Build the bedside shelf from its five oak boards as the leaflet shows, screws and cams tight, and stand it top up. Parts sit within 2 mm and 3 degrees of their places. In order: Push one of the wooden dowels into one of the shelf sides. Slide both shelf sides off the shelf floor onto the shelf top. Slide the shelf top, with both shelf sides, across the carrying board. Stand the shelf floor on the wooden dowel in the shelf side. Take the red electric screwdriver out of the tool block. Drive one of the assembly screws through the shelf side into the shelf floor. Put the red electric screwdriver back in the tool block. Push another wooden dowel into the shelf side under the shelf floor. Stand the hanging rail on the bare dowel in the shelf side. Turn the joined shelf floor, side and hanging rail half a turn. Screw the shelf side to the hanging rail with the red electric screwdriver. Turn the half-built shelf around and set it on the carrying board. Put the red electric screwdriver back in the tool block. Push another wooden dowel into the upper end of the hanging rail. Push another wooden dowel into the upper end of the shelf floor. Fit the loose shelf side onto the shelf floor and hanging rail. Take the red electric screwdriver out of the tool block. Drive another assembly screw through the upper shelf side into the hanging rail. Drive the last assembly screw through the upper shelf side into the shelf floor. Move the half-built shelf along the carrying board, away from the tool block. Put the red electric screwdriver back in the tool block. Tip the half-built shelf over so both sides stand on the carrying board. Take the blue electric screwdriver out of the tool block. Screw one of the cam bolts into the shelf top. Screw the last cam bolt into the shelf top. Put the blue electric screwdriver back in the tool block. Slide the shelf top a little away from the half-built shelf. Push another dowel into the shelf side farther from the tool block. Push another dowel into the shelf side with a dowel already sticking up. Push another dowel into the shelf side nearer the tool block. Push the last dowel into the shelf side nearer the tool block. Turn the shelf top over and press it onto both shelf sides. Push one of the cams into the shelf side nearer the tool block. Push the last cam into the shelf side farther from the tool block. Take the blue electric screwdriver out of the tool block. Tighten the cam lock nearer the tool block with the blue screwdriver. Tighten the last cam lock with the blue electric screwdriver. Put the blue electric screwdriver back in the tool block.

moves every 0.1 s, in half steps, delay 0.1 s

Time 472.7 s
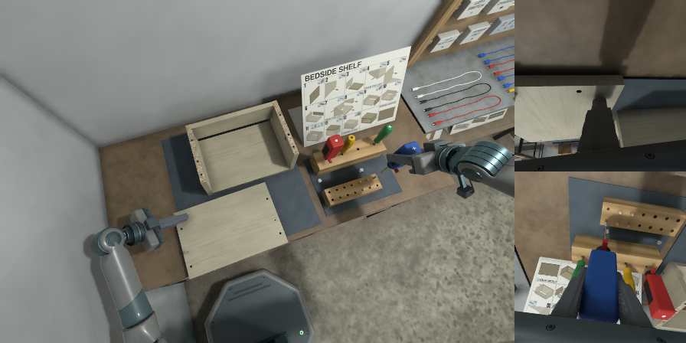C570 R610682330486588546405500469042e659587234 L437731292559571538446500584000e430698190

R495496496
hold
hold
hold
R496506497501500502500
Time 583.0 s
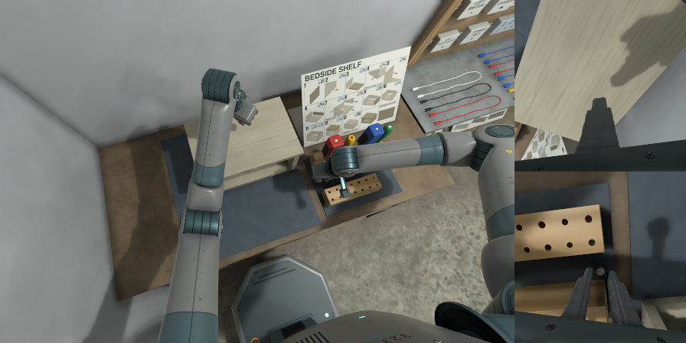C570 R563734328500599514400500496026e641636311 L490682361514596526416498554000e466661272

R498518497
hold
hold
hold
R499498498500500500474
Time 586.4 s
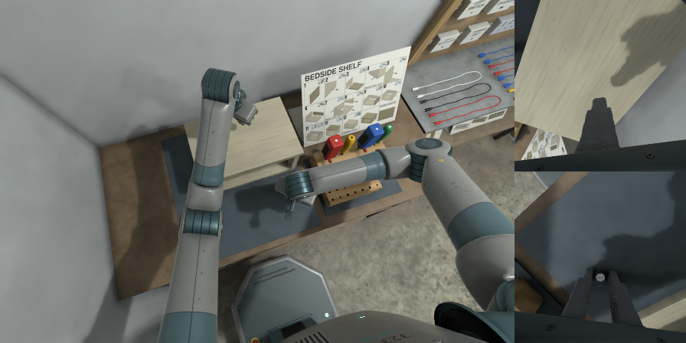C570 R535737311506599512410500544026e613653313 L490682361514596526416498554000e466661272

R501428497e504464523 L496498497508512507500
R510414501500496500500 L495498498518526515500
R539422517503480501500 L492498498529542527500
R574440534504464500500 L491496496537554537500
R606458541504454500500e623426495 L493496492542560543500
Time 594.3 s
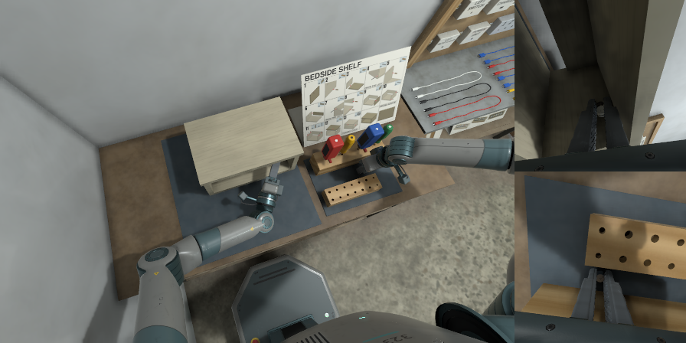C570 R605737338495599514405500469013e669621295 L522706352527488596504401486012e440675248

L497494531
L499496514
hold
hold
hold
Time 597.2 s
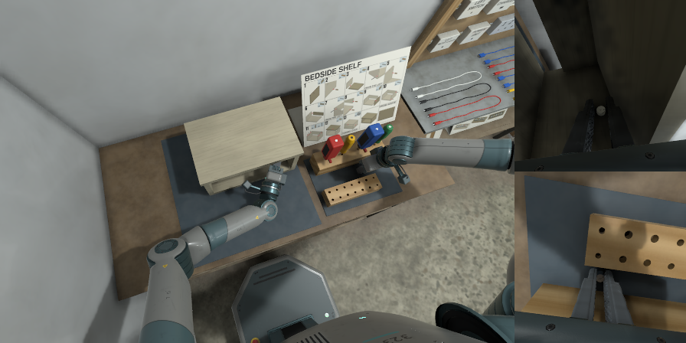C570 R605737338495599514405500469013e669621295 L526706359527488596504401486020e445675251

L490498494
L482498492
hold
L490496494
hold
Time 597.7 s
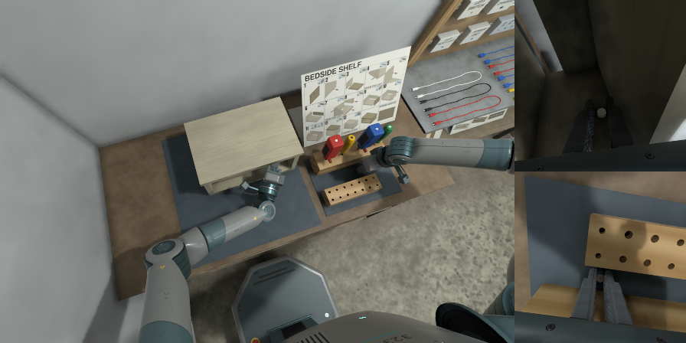C570 R605737338495599514405500469013e669621295 L524706358527488596504401486020e443675250

hold
hold
L499498498500500500480
hold
hold
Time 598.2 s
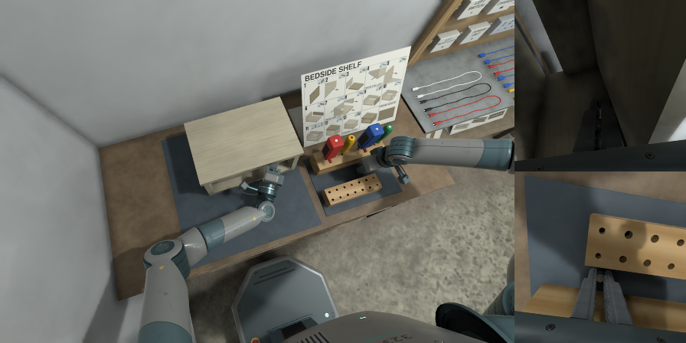C570 R605737338495599514405500469013e669621295 L523705358527488596504401486000e443675250

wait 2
L504498500e506494510
L510498501
L514498504
L516498505
hold
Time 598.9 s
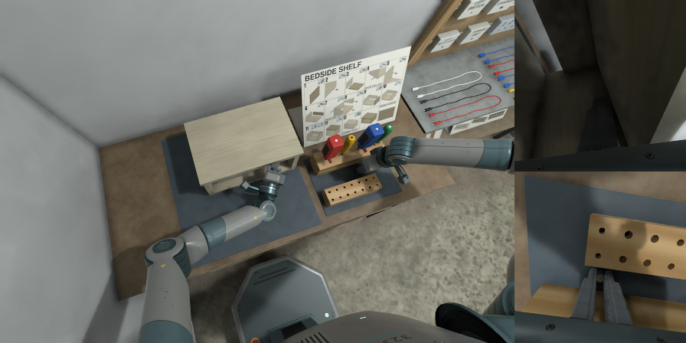C570 R605737338495599514405500469013e669621295 L525706359527488596504401486000e445674252

hold
hold
hold
L491498489
L482498476
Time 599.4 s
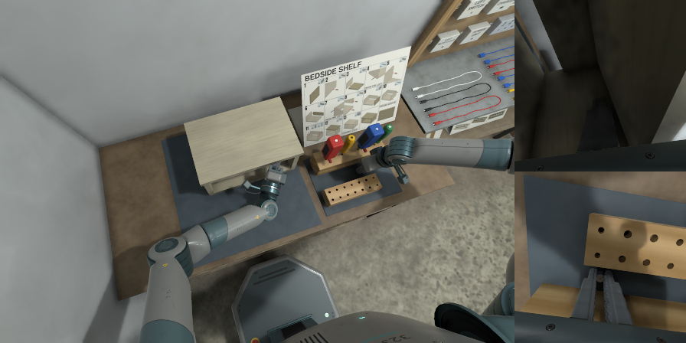C570 R605737338495599514405500469013e669621295 L525706359526488596504401486000e445675252

L478502448
L485504424
L493506414
L498504423e478512464
L499500450
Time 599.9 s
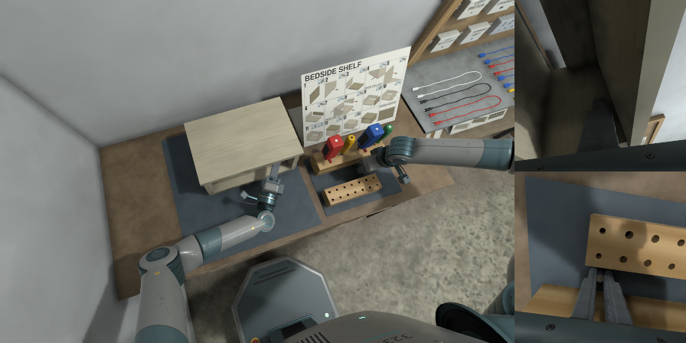C570 R605737338495599514405500469013e669621295 L523707346527488596504401487000e438677243

hold
L499498494
hold
hold
R499476498 L506500474
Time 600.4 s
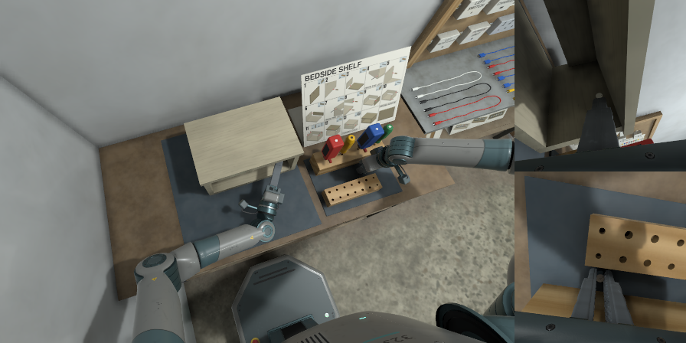C570 R605737338495599514405500469013e669621295 L523707342527488596504401486000e437678242

R499450498 L514502448
R499422498 L522500417497500495500
R496408493 L520492401495500487500e490522453
R483406487498504501500 L503470416488502466500
R466418476499508503500 L484450443479502447500
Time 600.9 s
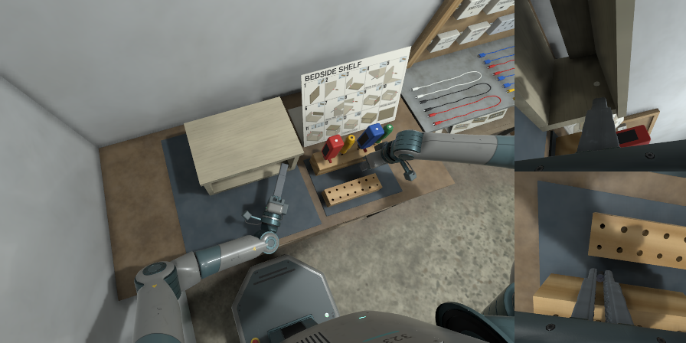C570 R605724338495599514405500469013e673615292 L527707328526489596500401489000e435681234

R431444459498518505500e489490518 L469436465473500435500
R398470445500526509500 L462434473470498430500
R374488440499532510500 L457434476468496431500e456488470
R363494444498536508500 L453438478468494431500e459488472
R361500452494538506500 L448440481466488432500e465490474
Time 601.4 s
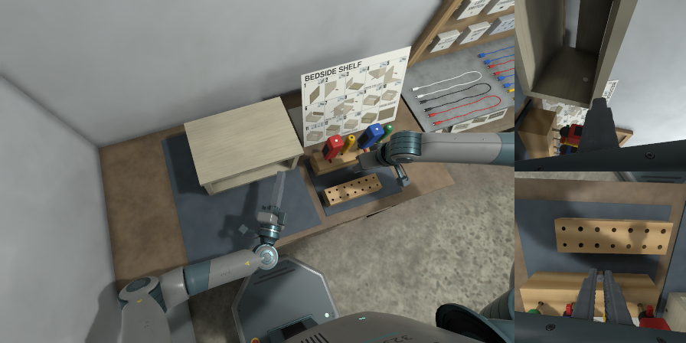C570 R586715328493599515401495486013e666618300 L520694321522499598452413509000e425680226

R361508457494540501500 L445446483465482435500e474496474
R365522459494542497500 L437452490465476437500e485500477
R369536459493546492500 L432458497467470438500e496504481
R381554457499546489500 L426466503471462441500e510512485
R397566459504542491500 L420470508475456443500
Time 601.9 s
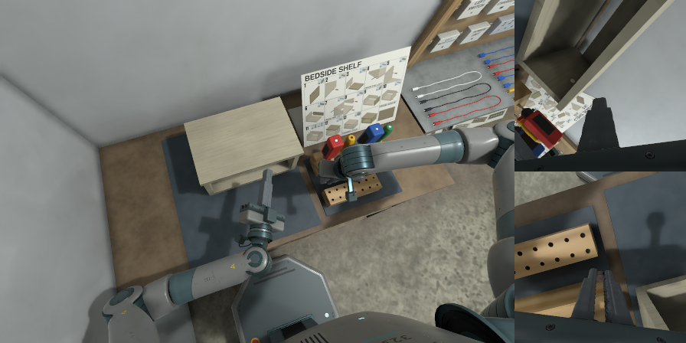C570 R557719319498599511402496518013e637635314 L506683319509516598415450516000e422680221

R429574469506530494500 L417476515480452445500
R461572480505518497500 L416478518486448446500
R486560492 L416482522490446446500e547524501
R497544495 L416484522495446446500e549524505
R501524497 L415486525501446444500e545522502
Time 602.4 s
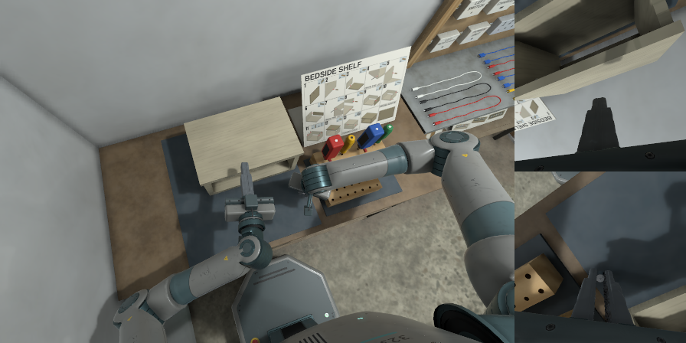C570 R545735314505599514407500536013e623648313 L488678323484530594401492486000e430685220

L415490525505448444500e545522498
L416490522509450442500e541518495
L421492519511454439500e535518492
L426490516515458437500e527516487
L430492514518464435500e522514483
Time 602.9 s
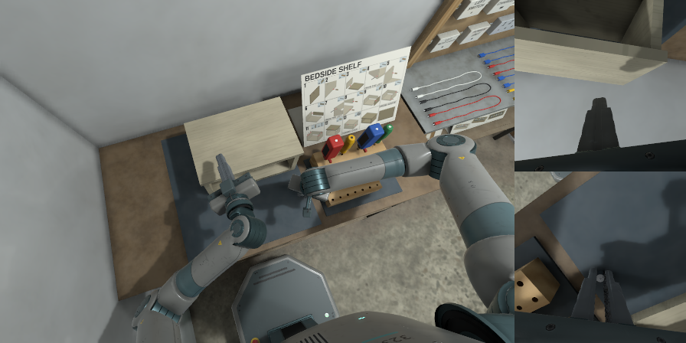C570 R545737314505599514406500535013e623649313 L470676328465538586420535452000e438689218

L433490512520468434500e518514479
L436492509519472432500e514512476
L442492507518476430500e509510475
L446494505517478428500e505508472
L449496503517482428500e503508473
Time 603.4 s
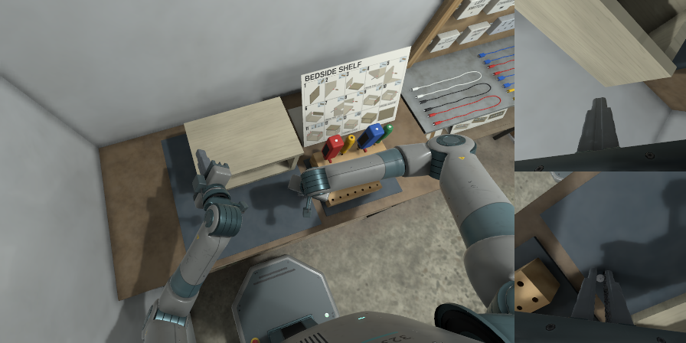C570 R545737314505599514406500535013e623648313 L456675331468545584461574445000e441692213

L454498503516484427500e502508471
L459500500513488426500e500506472
L463500500511488425500e501504477
L467504498508490424500e500502479
L469506499505490424500e501502486
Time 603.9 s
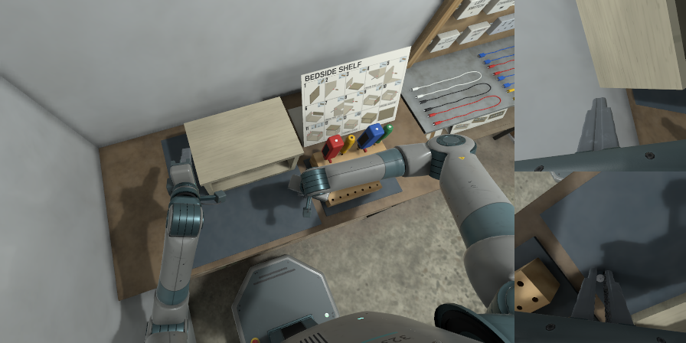C570 R545737314505599514406500535013e623648313 L446676332486549586514587452000e441693207

L474512499501490424500e504502491
L477514499497490426500e506502499
L481522499493488426500e513504507
L485528502490486425500e519504513
L488534502485482428500
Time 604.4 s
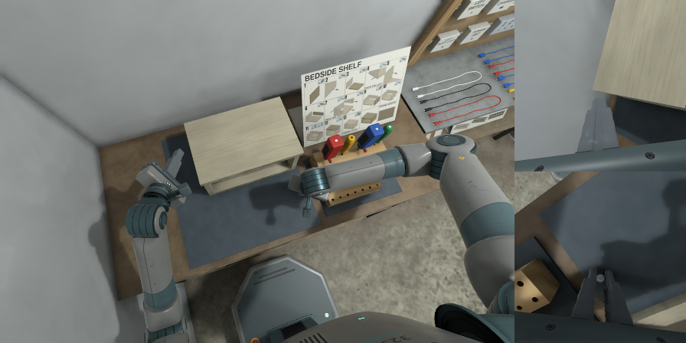C570 R545737314505599514406500535013e623649313 L441679332508552585563563455000e443694206

L489538504481480430500
L490544503479476434500
L493546504476474438500
L495544503478474448500
L498534501482478460500
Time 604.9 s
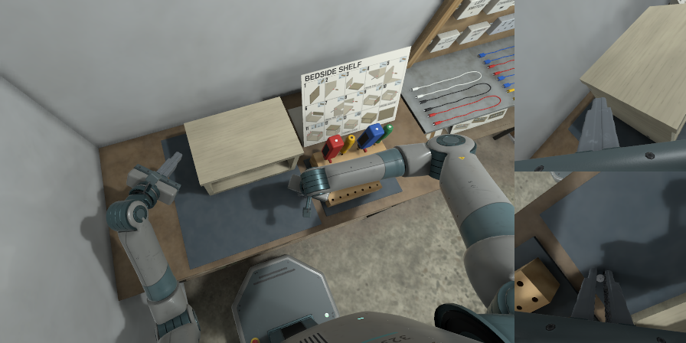C570 R545737314505599514406500535013e623648313 L439689333523555580592516463000e451695212

L499522498489486476500
hold
hold
hold
hold
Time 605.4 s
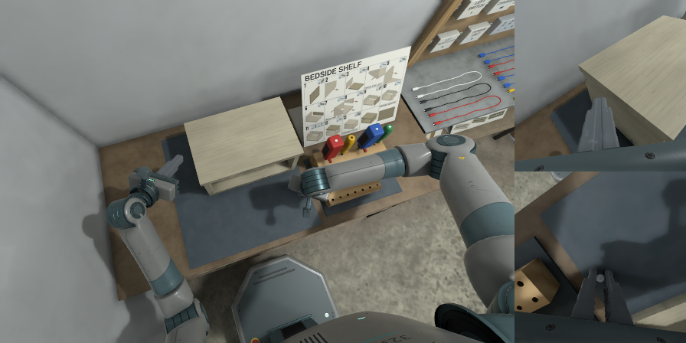C570 R545737314505599514406500535013e623648313 L438693334524557578595500470000e454695213

L499498498500500500500
R502500499
hold
L501498497
hold
hold
R500498500500502500514
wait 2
R501498497
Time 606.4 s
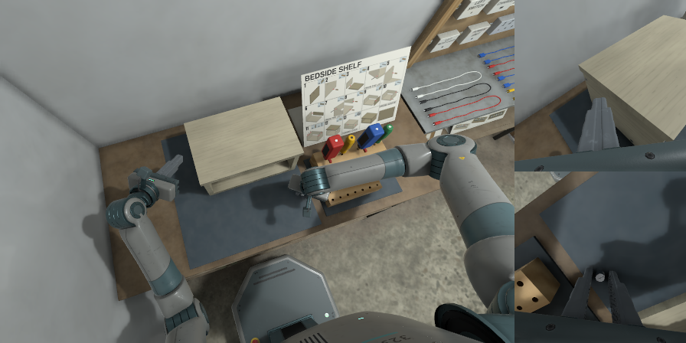C570 R545737314505599514407500536027e623649313 L438693334524557578595500470000e454695213

R501486497
R501464497
R498438497
R494416494497498504500e507460521
R472416475489496518500e518462515
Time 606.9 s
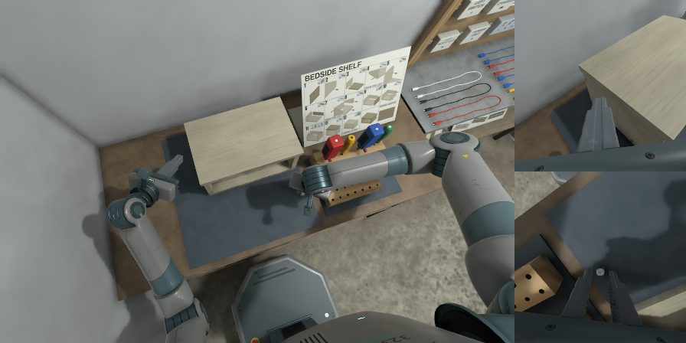C570 R545728314504599513407499536027e625645314 L438693334524557578595500470000e454695213

R436434447476494539500e534478499
R406452422465494556500e547504478
R393460416459498569500e554516465
R390456422459504574500
R393452436458512576500
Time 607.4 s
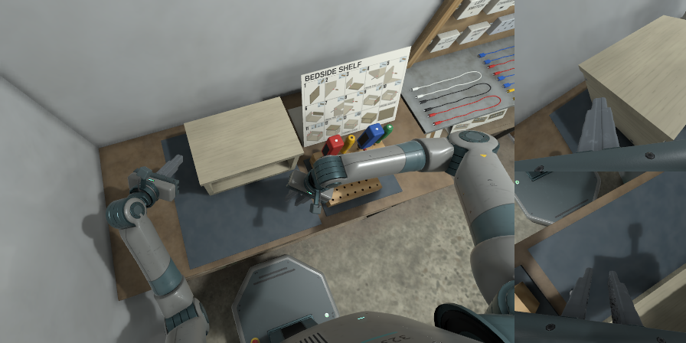C570 R527716300466593490412472537027e634644311 L438693334524557578595500470000e454695213

R399450451460520575500
R409450464459528574500
R422454475458534567500
R436458488456540564500e535546436
R454466500454548558500e533544433
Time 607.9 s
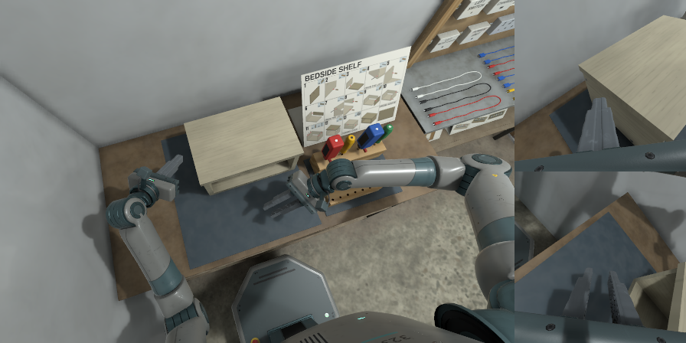C570 R507706291422558477444449565027e643654298 L438693334524557578595500470000e454695213

R476476511451554551500e536546425
R499490519450558542500
R523504524450562533500
R543520527451564523500e545528417
R560532526452566516500
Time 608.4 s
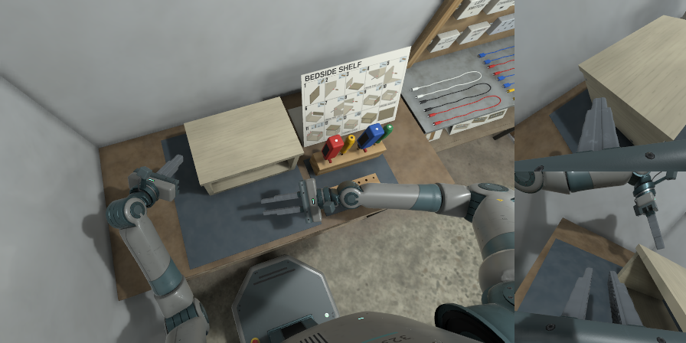C570 R508705296404527500492470595027e653662281 L438693334524557578595500470000e454695213

R573542523454570508500
R588552522458572499500
R599558525462576489500
R605562528465576483500
R606556530469576478500
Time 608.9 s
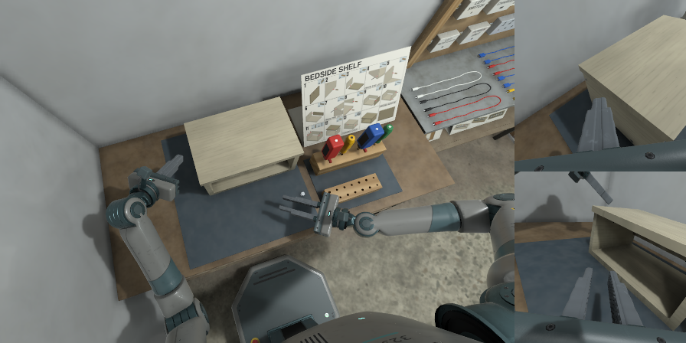C570 R527715302416534542545500589027e661658275 L438693334524557578595500470000e454695214

R606548534473576476500
R598538532480570477500
R583528529485560478500
R558516522491544484500
R532506512
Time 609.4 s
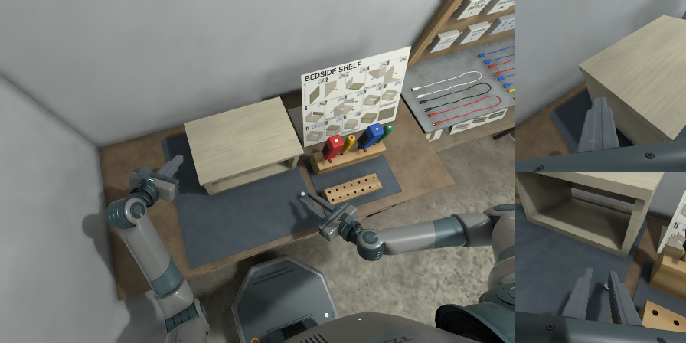C570 R547724309450554568581501558027e661662270 L438693334524557578595500470000e454695214

hold
R501496502
hold
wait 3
L500498500
R498498497
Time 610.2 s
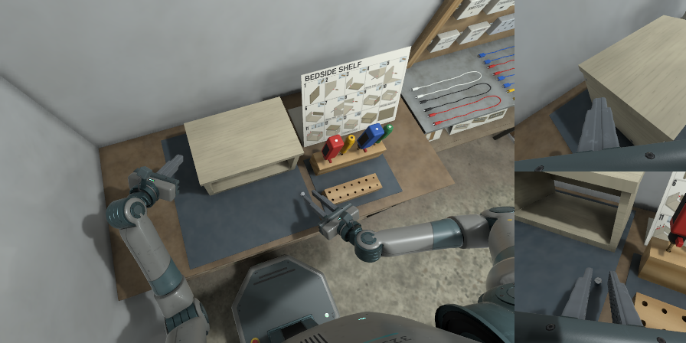C570 R548724310454554570584500555027e660663270 L438693334524557578595500470000e454695214

hold
L501498497
R499498498
hold
R499500498
R494512506
R490528515
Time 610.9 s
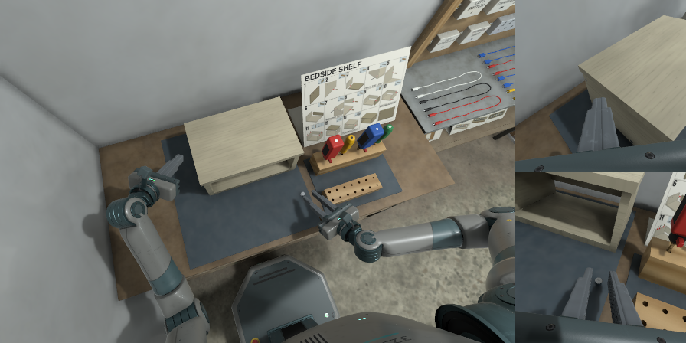C570 R548724310454554570584500555027e660664270 L438693334524557578595500470000e454695214

R485538522
R483540523501498497500
R484534520
R488526516
R492516509500500500500
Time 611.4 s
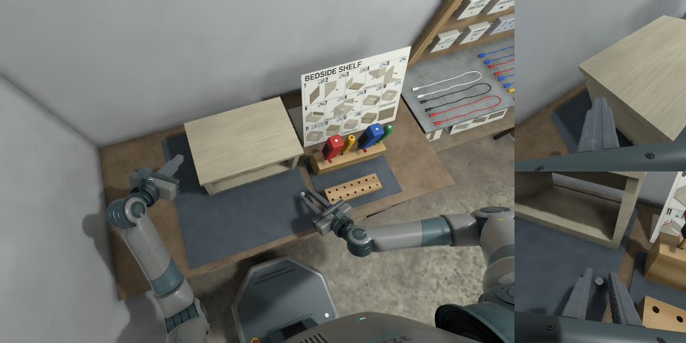C570 R545732314454555570583499555027e655667271 L438693334524557578595500470000e454695214

hold
hold
hold
R502498499500500500474
hold
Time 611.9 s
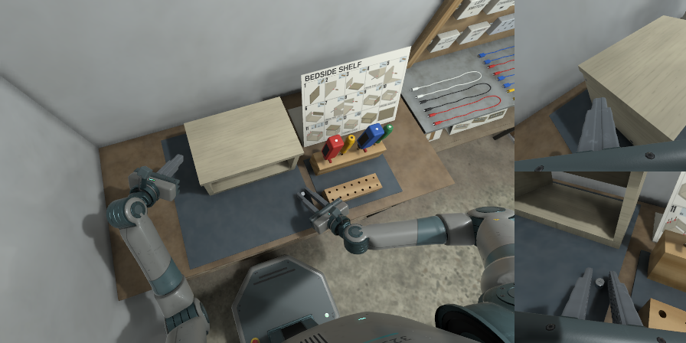C570 R544734315454555570583500555024e654668271 L438693334524557578595500470000e454695214

hold
R499498498
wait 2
R499474498e502490512
R496446497503498501500e508482518
R477420499514488501500e509480520
R452406500530476504500e503486517
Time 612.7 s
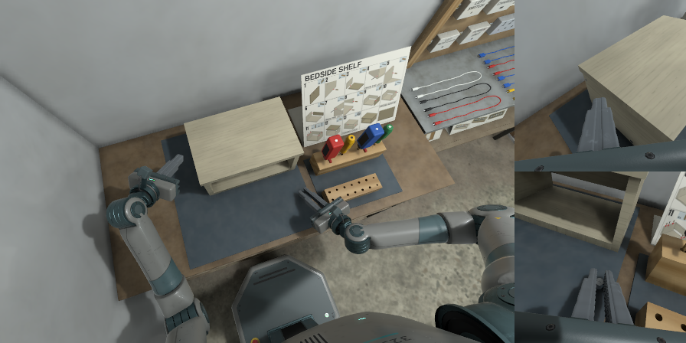C570 R544728315453554570583499556012e656665273 L438693334524557578595500470000e454695214

R424400499547462506500
R405398494561450507500
R399404479568444503500
R400412465572442501500
R406424452571442496500e479500528
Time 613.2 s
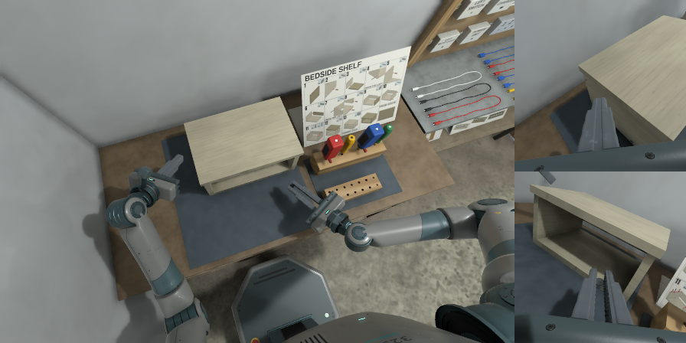C570 R526707314430525567562475574012e653665276 L438693334524557578595500470000e454695214

R410434443572444494500e477496536
R417448434572444489500
R421458430573446487500
R428470428574446484500
R433480425573446482500
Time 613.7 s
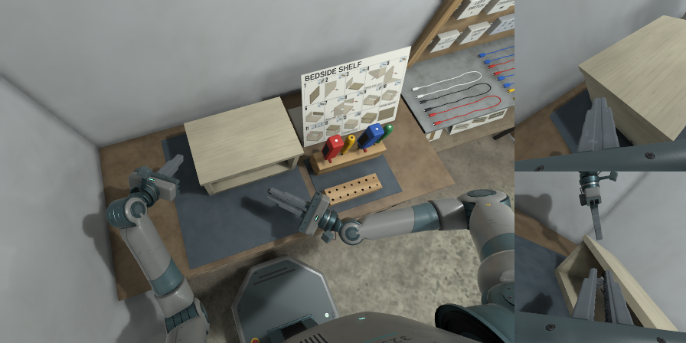C570 R507695301408500539528432567012e648664284 L438693334524557578595500470000e454695214

R440490426572446480500e463472565
R443498424572448478500e459468569
R448506428574448477500e454466569
R453514432574450477500e450468567
R459522436574450477500
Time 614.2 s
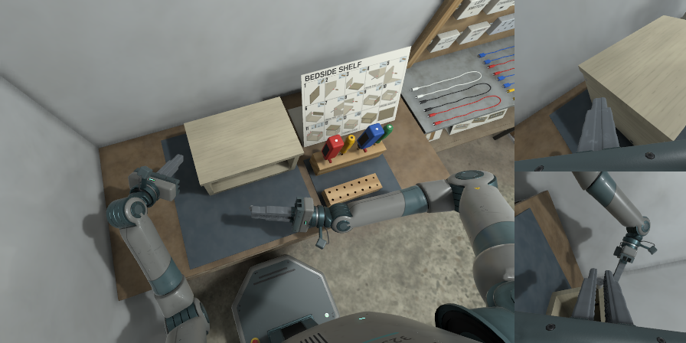C570 R495694286400504500496403524012e639659297 L438693334524557578596500470000e454695214

R463524438574452477500
R469530449574454477500
R473534456575454478500
R479538466577456477500
R481538474578456479500
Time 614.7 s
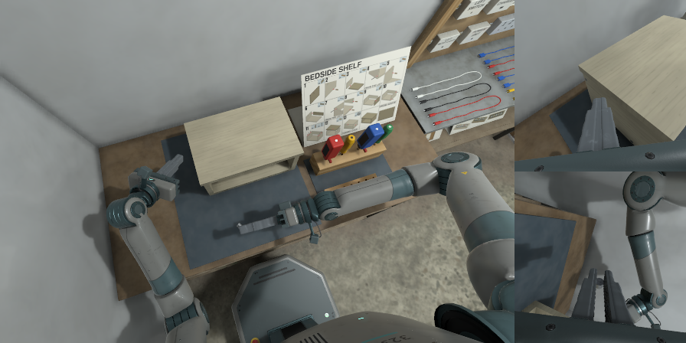C570 R487700274407528474482408464012e628655307 L438693334524557578595500470000e454695214

R485540486580460478500
R487538498581462482500
R490538510582464483500
R491534525583466485500
R495532540584470487500
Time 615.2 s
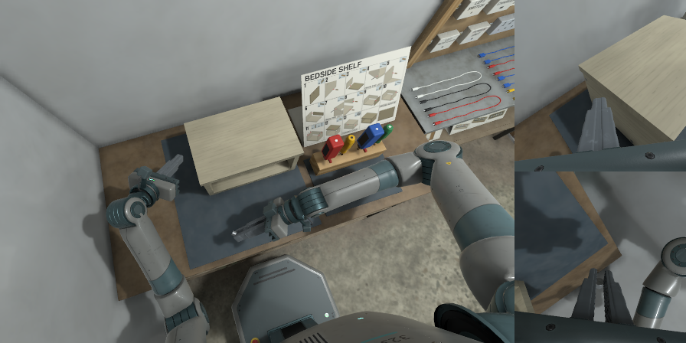C570 R484709273421557475491450414012e616653312 L438693334524557578595500470000e454695214

R494528551585474489500
R494522563586478493500
R492514571588480497500e468504504
R491508578589484498500e474510499
R488502580591486499500
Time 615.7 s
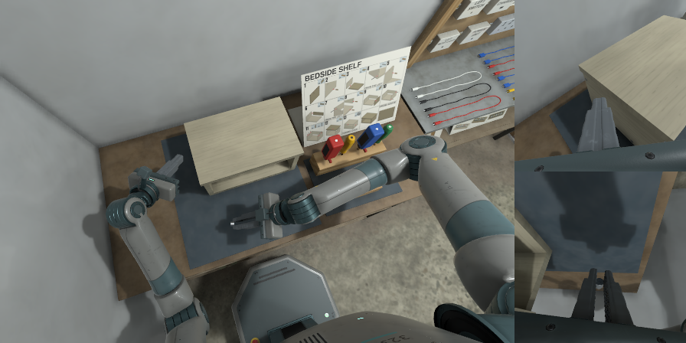C570 R482715286428569503508513401012e608653314 L438693334524557578595500470000e454695214

R486498581591490502500
R484494578592494504500
R485488571592496508500e488550463
R484484562591498511500e487554457
R483482551590500513500e486558451
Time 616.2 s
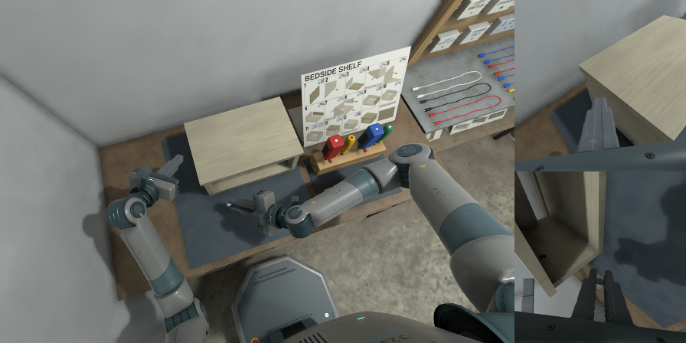C570 R479714304425552541514573433012e605661308 L438693334524557578595500470000e454695214

R482482538589502516500e480564445
R485478522589504519500e475564443
R487476505587504520500e467558445
R490478494574504518500e463548454
R491482489559502515500e464534465
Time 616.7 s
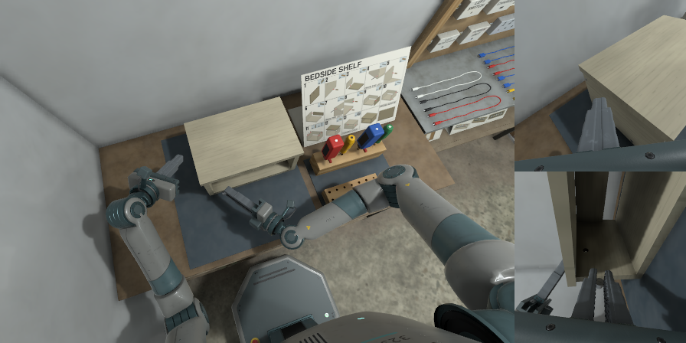C570 R475710311422506562502600493012e599674297 L438693334524557578595500470000e454695214

R497490490535502510500
hold
hold
R502498499
hold
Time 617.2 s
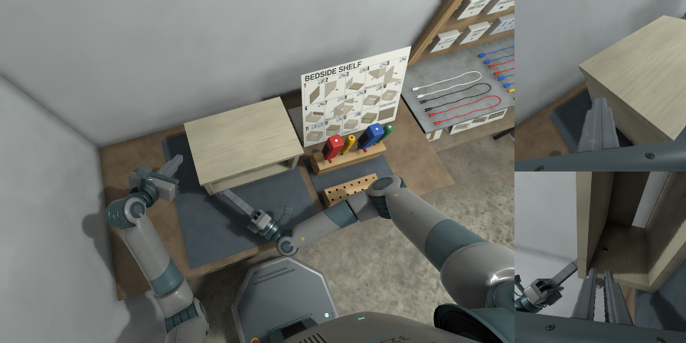C570 R474708310423488562496599513012e596676294 L438693334524557578595500470000e454695214

hold
hold
R503498501
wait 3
R494498517
R485494538
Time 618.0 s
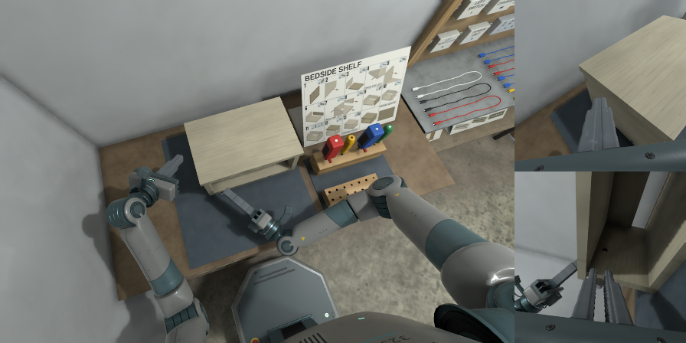C570 R474708311423488563496599513012e596676295 L438693334524557578595500470000e454695214

R475492562
R470490577e472474532
R466492581e468472532
R466490581e465472531
R466490570e467478523
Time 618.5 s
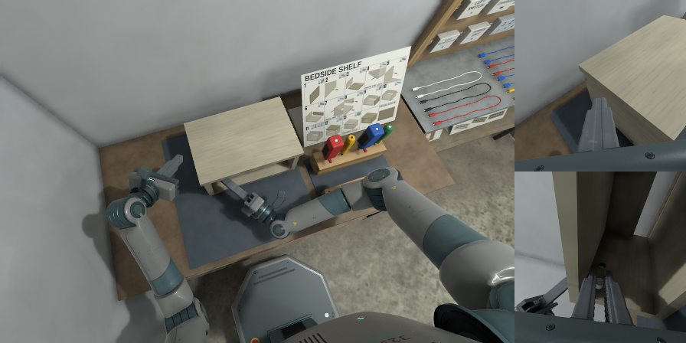C570 R467707327423488562496599514012e590671300 L438693334524557578595500470000e454695214

R467490560e467480519
R468492550
R472492541
R482494526
R493496513
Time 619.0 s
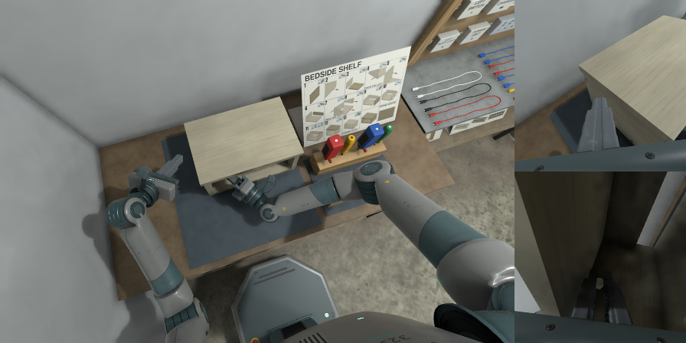C570 R460705338423488562496599513012e584668303 L438693334524557578595500470000e454695214

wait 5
R501498497
hold
hold
R496500493
R491500492
